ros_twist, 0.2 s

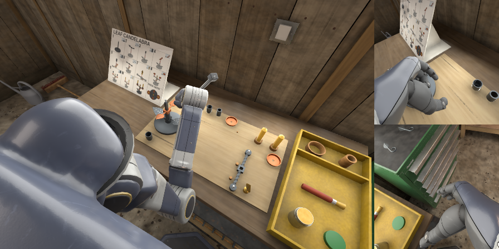R 289 -406 204, 51 47 -72, 33 -88 -34, 96, tips 15 -12 123, 21 106 124, 4 106 125, -13 107 122, -28 104 102. L 508 382 152, 42 -6 -90, -14 -99 0, 27, tips 15 -18 124, 15 -76 125, 7 -43 74, -10 -40 66, -22 -39 60. Base. Head 41 51. Camera 90 49 689, 47 41 -78, 66 -75 0

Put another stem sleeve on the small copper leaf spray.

right_twist: {linear: {x: -0.002, y: 0.001, z: 0.001}, angular: {x: 0.00, y: 0.00, z: 0.00}}
right_gripper: {position: 0.096}
right_thumb: {thumb_x: 0.000, thumb_y: 0.000, thumb_z: 0.000}
right_index: {index_x: 0.000, index_y: 0.000, index_z: 0.000}
right_middle: {middle_x: 0.000, middle_y: 0.000, middle_z: 0.000}
right_ring: {ring_x: 0.000, ring_y: 0.000, ring_z: 0.000}
right_little: {little_x: 0.000, little_y: 0.000, little_z: 0.000}
left_twist: {linear: {x: 0.205, y: -0.083, z: -0.061}, angular: {x: 0.03, y: 0.04, z: -0.33}}
left_gripper: {position: 0.027}
left_thumb: {thumb_x: 0.000, thumb_y: 0.000, thumb_z: 0.000}
left_index: {index_x: 0.000, index_y: 0.000, index_z: 0.000}
left_middle: {middle_x: 0.000, middle_y: 0.000, middle_z: 0.000}
left_ring: {ring_x: 0.000, ring_y: 0.000, ring_z: 0.000}
left_little: {little_x: 0.000, little_y: 0.000, little_z: 0.000}
cmd_vel: {linear: {x: 0.000, y: 0.000}, angular: {z: 0.00}}
head: {pan: 0.00, tilt: 0.00}
